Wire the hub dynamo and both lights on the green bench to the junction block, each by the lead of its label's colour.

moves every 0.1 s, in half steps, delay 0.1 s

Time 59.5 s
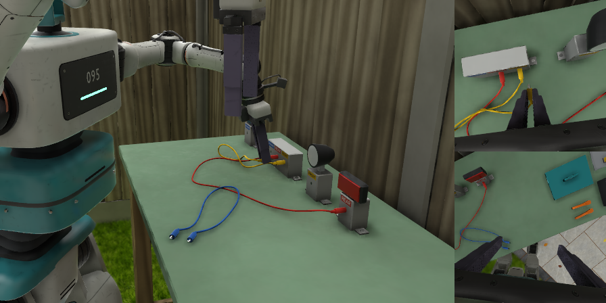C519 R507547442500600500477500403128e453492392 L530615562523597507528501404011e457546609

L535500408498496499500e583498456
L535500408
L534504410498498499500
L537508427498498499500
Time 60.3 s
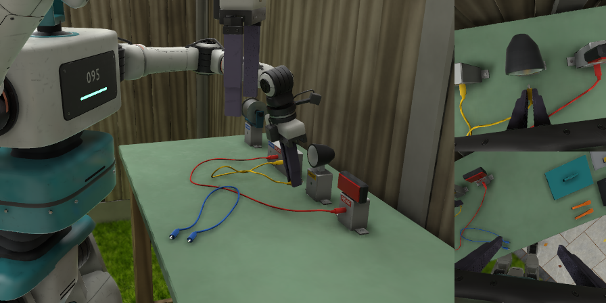C519 R507547442500600500477500403128e453492392 L546619532522597508531500405011e487548589

hold
hold
hold
L504500502
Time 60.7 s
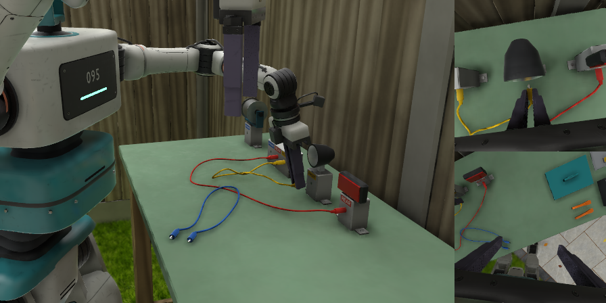C519 R507547442500600500477500403128e453492392 L548620532523597507531500405011e488549588

L510500503500498500500
L513500504
L513500504
L512500503
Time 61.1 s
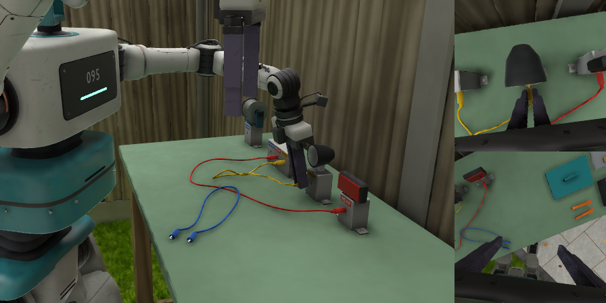C519 R507547442500600500477500403128e453492392 L551620533523597507532500405011e489549587

L513500504
L515500505501500498500
L519500507502500496500
L525502508501500494500
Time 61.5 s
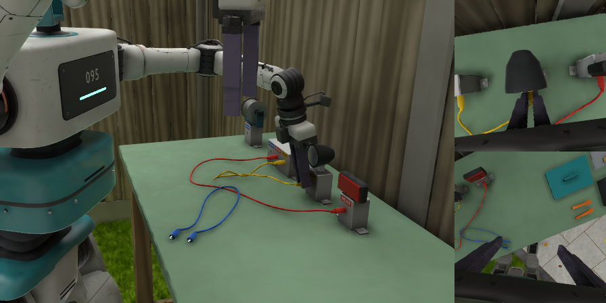C519 R507546442500600500477500403128e453492392 L552619534522597508531500405011e489549586

L527502508502500492500
hold
L521500508
hold
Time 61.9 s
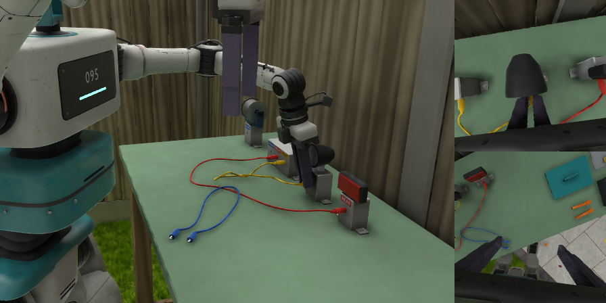C519 R507546442500600500477500403128e453492392 L553620534523597508531501405011e489549586

hold
L512500503499498497500
L504500502498498499500
L498500499
L496500498
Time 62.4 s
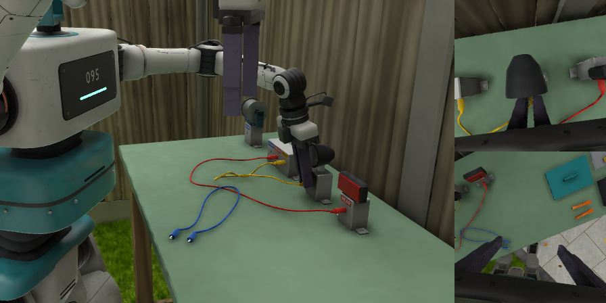C519 R507547442500600500477500403128e453492392 L553620534523597507532500405011e489549586

L496500498500500500500
hold
hold
L498500499499500502520
hold
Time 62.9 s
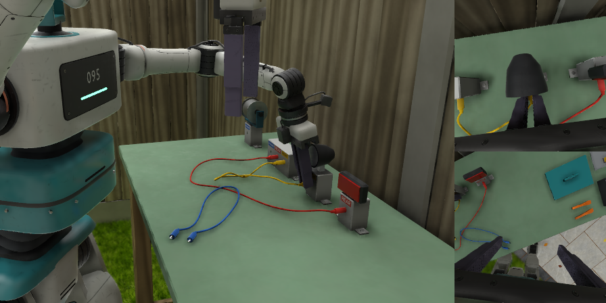C519 R507547442500600500477500403128e453492392 L553620534523597508532500405011e489549587

hold
L500500500
hold
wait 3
R497500483 L495476497
